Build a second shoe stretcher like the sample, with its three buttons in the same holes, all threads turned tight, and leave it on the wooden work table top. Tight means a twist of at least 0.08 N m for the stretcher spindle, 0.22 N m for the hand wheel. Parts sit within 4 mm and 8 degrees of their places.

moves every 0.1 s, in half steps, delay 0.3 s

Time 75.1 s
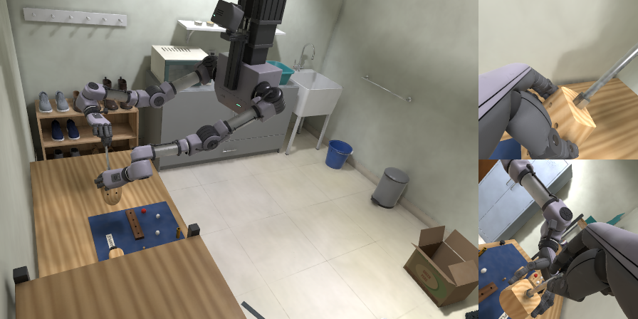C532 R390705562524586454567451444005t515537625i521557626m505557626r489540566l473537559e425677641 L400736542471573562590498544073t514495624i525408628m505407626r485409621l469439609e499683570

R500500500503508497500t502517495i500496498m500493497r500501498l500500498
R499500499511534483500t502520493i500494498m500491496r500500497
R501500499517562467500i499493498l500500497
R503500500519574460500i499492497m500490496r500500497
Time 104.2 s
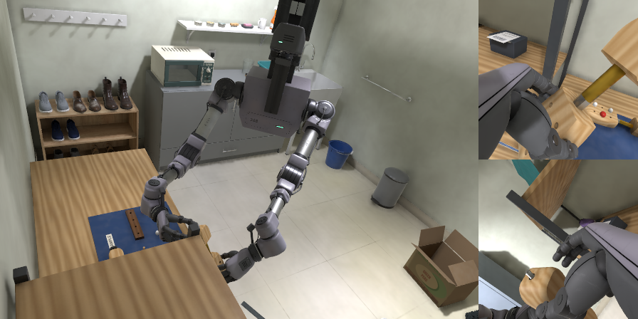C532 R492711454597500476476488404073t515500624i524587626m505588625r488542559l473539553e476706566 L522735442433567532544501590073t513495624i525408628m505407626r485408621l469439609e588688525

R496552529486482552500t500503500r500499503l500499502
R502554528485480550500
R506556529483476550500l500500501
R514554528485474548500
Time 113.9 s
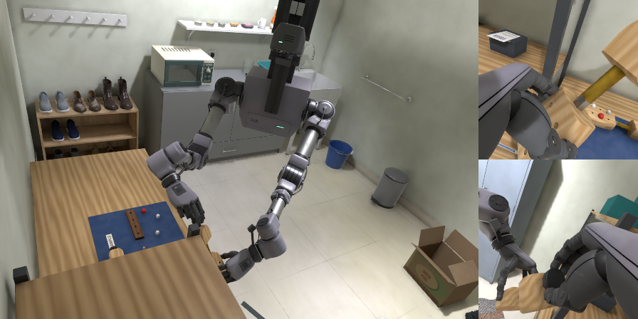C532 R500694453542589481538463415026t514524625i522565625m505565625r488543555l472540551e494699549 L522735442431565533544501590073t513495624i525408628m505407626r485408621l469439609e588688524

R500500500544588483500
R502500498544588483500
R502500498544586483500
R502500500545588481500
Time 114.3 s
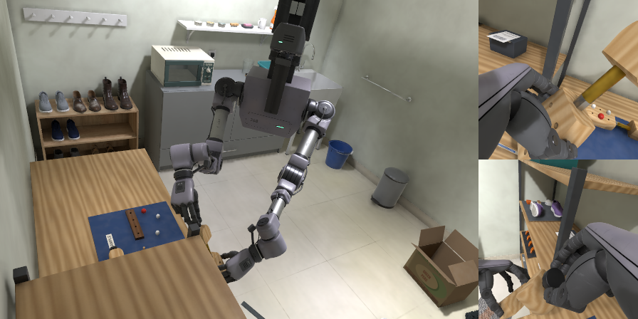C532 R500694453543588480470493405026t515524624i522566625m505565625r488543555l472541551e512699547 L522735442431565533544501590073t513495624i525408628m505407626r485408621l469439609e588688524

R502498500546588483500
R502498500546590483500
R502498498543588481500
R500498500541582482500
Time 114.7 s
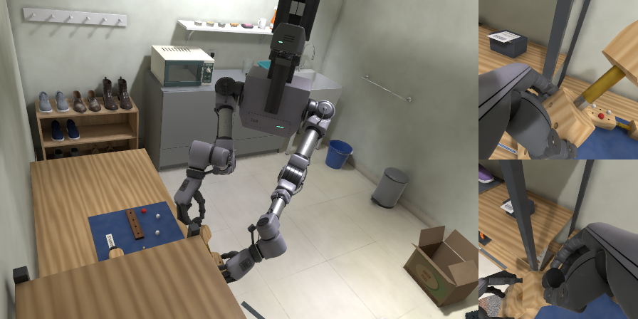C532 R500694453543588480420527447026t515525624i522566625m505565625r488543555l472541551e521688539 L522735442431565533544501590073t513495624i525408628m505407626r485408621l469439609e588688524

R498498500525550491500
R500498500508516498500
hold
hold
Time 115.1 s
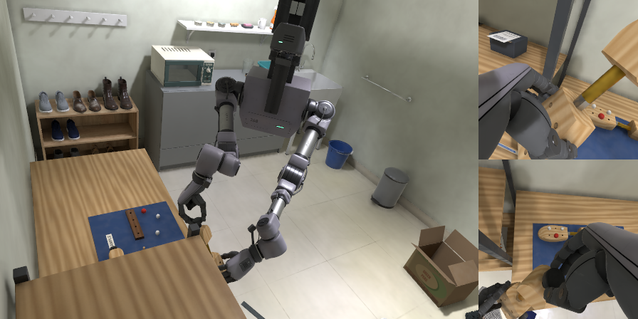C532 R500694453542589480411545513026t515525624i522566625m505565625r488543555l472541551e519673531 L522734442431565533544501590073t513495624i525408628m505407626r485408621l469439609e588688524

hold
hold
R500500500t501510498i500494499m500496499
R500500498500498500500t499500500i500499500m500499500
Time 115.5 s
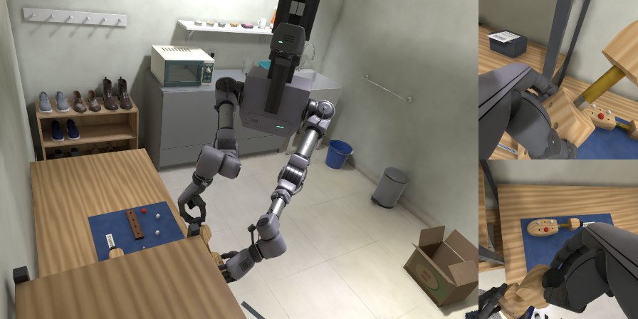C532 R500694453541589480412545516026t515525624i522566625m505565625r488543555l472541551e519673531 L522735442431565533544501590073t513495624i525408628m505407626r485408621l469439609e588688524

R500500498500496500500t500499500i500501500m500501500
R500500500496492501500
R500500500481462508500t500500499i500501500m500501500
R502500498466428515500t500499500i500501500m500501500
R502500500461414518500t500495500i500505500m500506500r500500501
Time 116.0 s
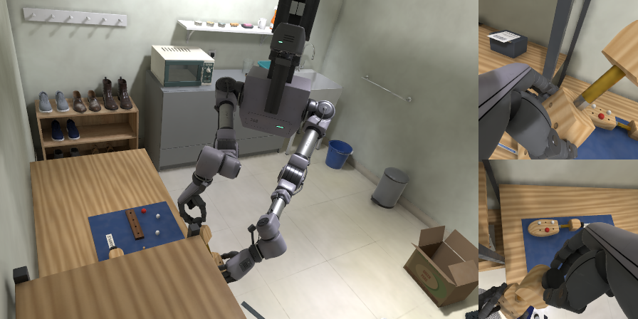C532 R500694453542589481411544513029t515523624i522568626m505567626r488543555l472541551e519674532 L522735442431565533544501590073t513495624i525408628m505407626r485408621l469439609e588688524

R500500500459414518500t500494500i501507499m500509499r500498505l500498504
R498500498457412519500t500497500m500506499r500497506l500499504
R500500500457412519500t501500500i500502500r500498507l500499504
R500498500459414518500t500502500r500499506l500499504
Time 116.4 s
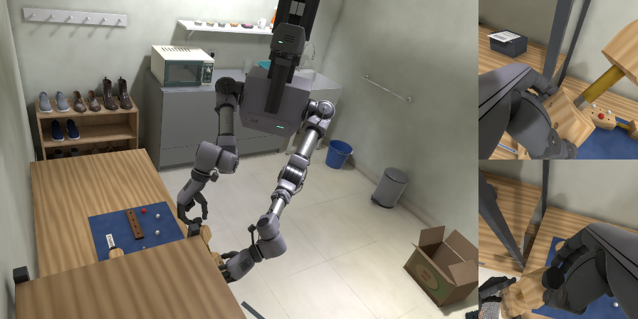C532 R500694453542589481419528449038t515519624i523572626m505572625r488542557l472540552e521689540 L522735442431565533544501590073t513495624i525408628m505407626r485408621l469439609e588688524

R500500500459412518500l500499504
R500500498459414518500m500500501l500499504
R500500498459414518500
R498500500459410518500
